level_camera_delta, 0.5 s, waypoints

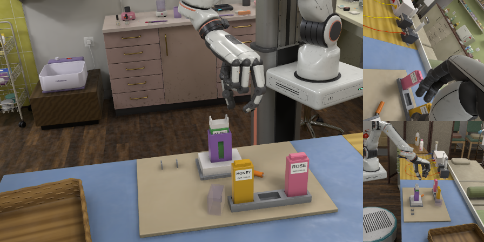R 123 464 1029, -6 97 -22, 77 -10 -64, 34, tips 21 39 177, 34 94 178, 8 94 178, -14 57 93, -31 56 84. Base. Camera 1516, -3 44 90, 100 7 0

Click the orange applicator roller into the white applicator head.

R531538488507434513501t500500500i500500500m500500500r500500500l501500500 B500500500
